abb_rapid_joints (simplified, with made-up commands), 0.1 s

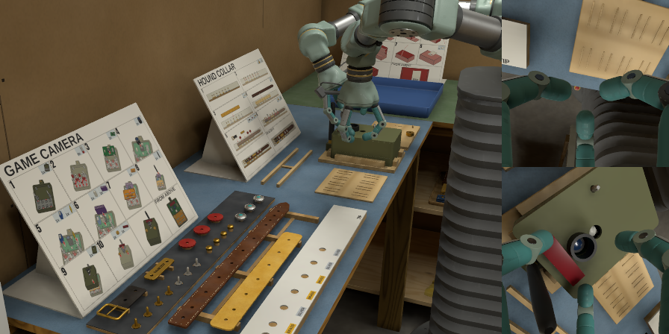R joints 94 7 -113 60 -88 112 73, 489 -39 125, -50 3 -87, -38 89 25, 67, tips 0 -42 146, 34 20 146, -37 22 146. L joints 117 44 -127 121 -104 77 -3, 421 226 152, -1 -1 -100, 64 -77 0, 29, tips 0 23 133, 20 -11 133, -19 -11 133. Torso joints 418. Base. Camera 173 1632 663, 32 -87 -38, -94 -34 0
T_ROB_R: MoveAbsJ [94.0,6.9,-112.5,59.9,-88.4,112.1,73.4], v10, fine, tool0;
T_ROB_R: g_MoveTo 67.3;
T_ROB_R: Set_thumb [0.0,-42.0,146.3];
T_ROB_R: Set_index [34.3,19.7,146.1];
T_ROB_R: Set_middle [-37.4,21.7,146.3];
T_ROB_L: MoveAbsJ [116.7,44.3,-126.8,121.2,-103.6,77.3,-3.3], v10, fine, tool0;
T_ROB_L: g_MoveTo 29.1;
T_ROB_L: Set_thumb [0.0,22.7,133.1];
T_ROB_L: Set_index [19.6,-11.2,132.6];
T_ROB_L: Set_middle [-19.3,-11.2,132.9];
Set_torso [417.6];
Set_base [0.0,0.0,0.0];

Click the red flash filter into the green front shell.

T_ROB_R: MoveAbsJ [93.8,6.7,-112.7,59.4,-88.5,112.2,73.1], v20, fine, tool0;
T_ROB_R: g_MoveTo 46.2;
T_ROB_R: Set_thumb [0.0,-30.1,146.3];
T_ROB_R: Set_index [24.3,13.7,146.1];
T_ROB_R: Set_middle [-27.4,15.7,146.3];
T_ROB_L: g_MoveTo 29.3;
T_ROB_L: Set_thumb [0.0,23.5,133.2];
T_ROB_L: Set_index [19.0,-11.9,132.5];
T_ROB_L: Set_middle [-19.4,-11.2,133.0];
Set_base [-0.2,-0.2,0.0];
